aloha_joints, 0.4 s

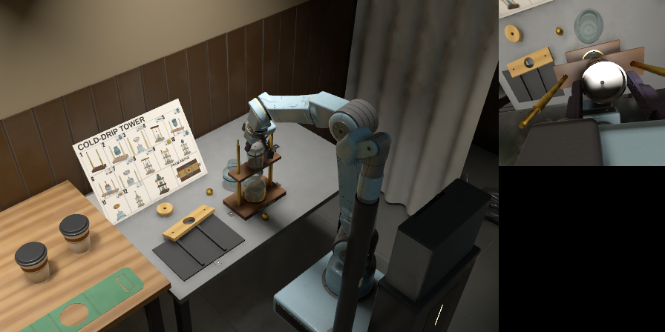R joints -25 4 -22 112 -14 51 -10, 499 22 248, 36 -1 -93, -1 -100 0, 57. Torso joints 316. Base. Camera -513 946 1285, 57 -52 -63, -67 -74 0
[-0.428, 0.062, -0.383, 1.951, -0.238, 0.896, -0.176, 0.80, 0.316, 0.000, 0.000, 0.000]

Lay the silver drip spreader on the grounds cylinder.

[-0.428, 0.062, -0.383, 1.951, -0.238, 0.896, -0.176, 0.99, 0.316, 0.000, 0.000, 0.000]
